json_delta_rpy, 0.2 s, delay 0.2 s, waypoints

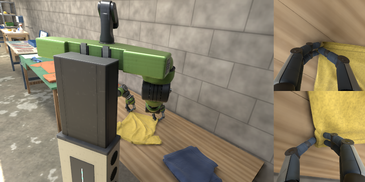R 704 -128 18, 4 7 -100, -3 100 7, 20, tips 0 -18 145, 12 18 146, -12 19 146. L 721 141 24, 21 0 -98, 4 -100 1, 0, tips 0 5 141, 12 -6 144, -12 -5 144. Base. Camera -633 -384 850, 87 31 -39, 36 -93 7

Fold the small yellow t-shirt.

{"right": {"position": {"x": -1.5, "y": -0.2, "z": -5.4}, "rotation": {"roll": 0.5, "pitch": 0.1, "yaw": 0.4}, "grip": 0.00, "thumb": {"thumb_x": 0.0, "thumb_y": 16.7, "thumb_z": -5.3}, "index": {"index_x": 0.0, "index_y": -14.3, "index_z": -4.6}, "middle": {"middle_x": 0.0, "middle_y": -14.7, "middle_z": -4.5}}, "left": {"position": {"x": 0.4, "y": -0.3, "z": -0.4}, "rotation": {"roll": 0.2, "pitch": -0.3, "yaw": -0.2}, "thumb": {"thumb_x": 0.0, "thumb_y": -17.8, "thumb_z": -10.2}, "index": {"index_x": 0.0, "index_y": 16.4, "index_z": -8.2}, "middle": {"middle_x": 0.0, "middle_y": 16.8, "middle_z": -9.0}}, "base": {"forward": 0.1, "left": 0.1, "turn_left": 0.0}}
